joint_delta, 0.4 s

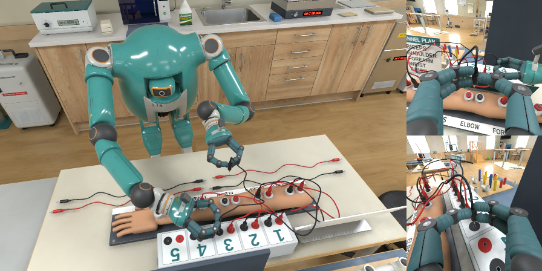R joints 80 24 -32 44 111 -36 20, 767 22 133, 54 81 -23, 84 -55 1, 4, tips 0 -13 129, 12 7 130, -12 10 131. L joints 56 28 -31 117 -15 -78 141, 634 106 207, 97 0 -23, 1 -100 1, 5, tips 0 13 130, 12 -8 131, -12 -9 131. Torso joints 425. Base. Camera 1084 -122 780, -71 22 -67, 31 95 -1

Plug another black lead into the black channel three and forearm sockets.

R498478523458513487447496t500515489i500488493m500486491 L500500500500500500500495t500490495i500508495m500512492 B500500500
